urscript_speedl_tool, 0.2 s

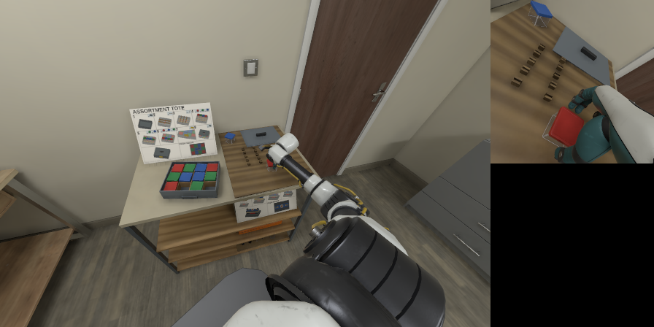R 150 603 639, 0 100 -1, -10 1 100, 66, tips 15 6 125, 24 87 126, 7 87 125, -10 40 66, -21 39 60. Base. Head -40 43. Camera 661, 0 69 72, 100 -1 0

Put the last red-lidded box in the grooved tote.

speedl(in_tool([0.000, 0.001, 0.043, 0.00, 0.00, 0.00]), a=5)
rq_move(79)
set_thumb([0.000, 0.000, 0.000])
set_index([0.000, 0.000, 0.000])
set_middle([0.000, 0.000, 0.000])
set_ring([0.000, 0.000, 0.000])
set_little([0.000, 0.000, 0.000])
set_base([0.000, 0.000, 0.00])
set_head([0.00, 0.00])
